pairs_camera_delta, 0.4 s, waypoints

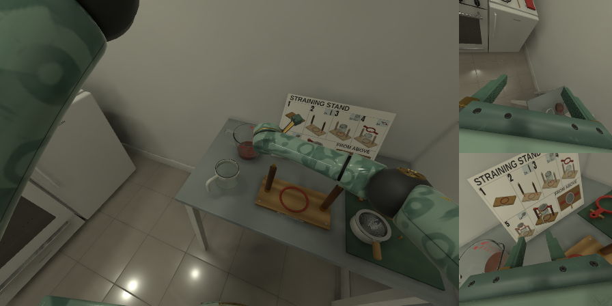R 226 -38 675, 58 0 81, 69 53 -50, 40. L -427 -92 239, -21 -6 98, 73 -67 11, 110. Base. Head 6 47. Camera 685, 0 -68 -73

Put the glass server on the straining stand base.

R: position x=+1 y=+0 z=+0 rotation rx=+0.0 ry=-0.1 rz=+0.0 | L: position x=+1 y=+0 z=+0 rotation rx=+0.0 ry=-0.1 rz=+0.0 | base forward=-10 left=+2 turn_left=+4.3
